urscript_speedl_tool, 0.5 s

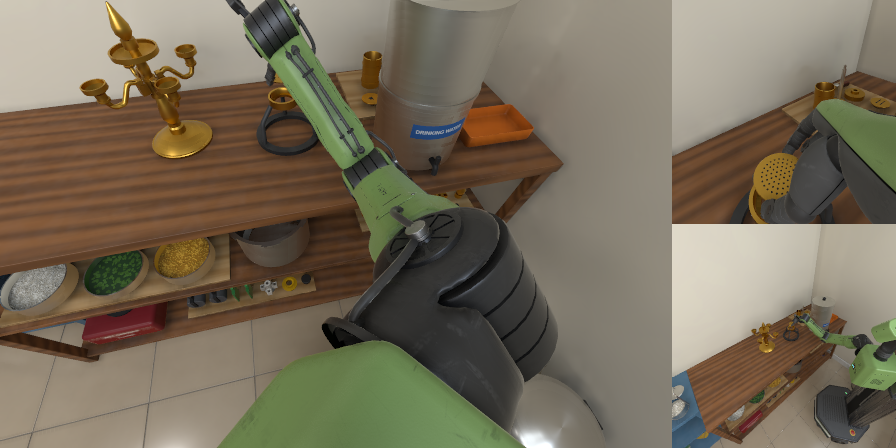R -125 337 648, -44 82 37, 64 0 77, 35, tips 15 12 124, 15 80 125, 6 44 64, -11 42 58. Base. Camera 508, 0 83 56, 100 0 0

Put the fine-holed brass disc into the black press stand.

speedl(in_tool([-0.015, 0.000, 0.044, 0.05, -0.03, 0.05]), a=5)
rq_move(202)
set_thumb([0.000, 0.000, 0.000])
set_index([0.000, 0.000, 0.000])
set_middle([0.000, 0.000, 0.000])
set_ring([0.000, 0.000, 0.000])
set_base([0.000, 0.000, 0.000])
